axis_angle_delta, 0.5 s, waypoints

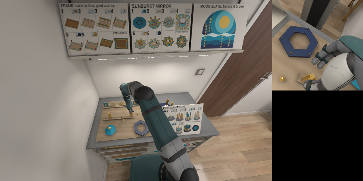R 549 217 986, 27 -20 -94, -96 -5 -26, 36, tips 15 21 124, 23 72 125, 7 73 125. Base. Camera 23 174 1706, 74 1 -68, 1 -100 0

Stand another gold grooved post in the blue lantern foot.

position: -0.4 0.9 0.0; rotation: 0.14 0.44 0.89 5.3; gripper: 3.6; thumb: 0.0 0.0 0.0; index: 0.0 0.0 0.0; middle: 0.0 0.0 0.0
base: 0.0 0.0 0.0
